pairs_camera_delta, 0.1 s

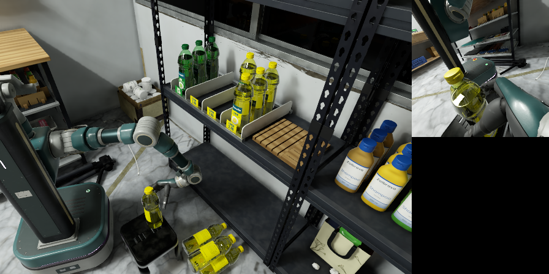R -239 299 1204, -48 87 -15, -82 -38 43, 96, tips 15 -12 123, 21 105 124, 4 106 126, -13 107 122, -27 103 103. Base. Camera 1360, 1 -77 -64

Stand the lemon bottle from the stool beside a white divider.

position x=-7 y=+5 z=-5 rotation rx=+0.0 ry=+0.0 rz=+0.0 grip=-10 thumb thumb_x=+0 thumb_y=+9 thumb_z=+1 index index_x=+0 index_y=-6 index_z=+1 middle middle_x=+0 middle_y=-10 middle_z=+0 ring ring_x=+0 ring_y=-9 ring_z=+0 little little_x=+0 little_y=-3 little_z=+2 | base forward=+0 left=+0 turn_left=+0.0
